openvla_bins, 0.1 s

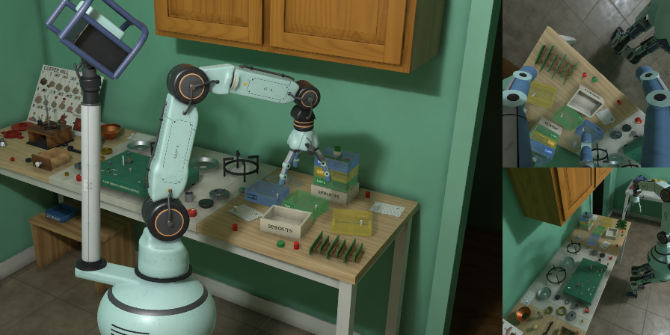R 155 20 1955, 0 91 41, -94 -14 31, 142, tips 0 -82 147, 71 41 147, -71 41 147. Base. Camera 1116, 0 -91 -41

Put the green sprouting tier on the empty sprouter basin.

128 128 128 128 128 128 255 128 128 128 128 128 128 128 128 128 148 119 123
